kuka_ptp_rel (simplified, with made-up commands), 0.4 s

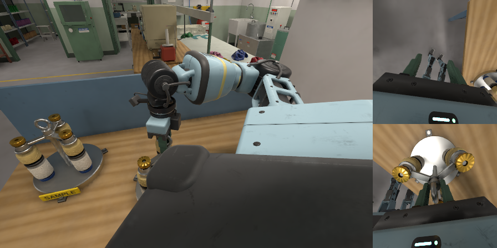R joints 92 87 -61 135 -84 98 36, 323 -376 225, 1 0 -100, 21 -98 0, 27. L joints 125 56 -81 120 -73 104 -96, 398 253 316, 0 1 -100, 31 -95 -1, 64. Torso joints 452. Base. Head -66 38. Camera 122 -79 579, 32 -72 -61, -91 -41 0

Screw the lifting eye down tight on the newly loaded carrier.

R: PTP_REL {A1 4.64, A2 -0.05, A3 -5.58, A4 -0.19, A5 -0.19, A6 -0.50, A7 45.18}
R: GRIP(0.0)
L: PTP_REL {A1 -1.16, A2 -0.04, A3 0.51, A4 -0.01, A5 -0.50, A6 0.09, A7 -0.02}
SET_torso({t1 2.1})
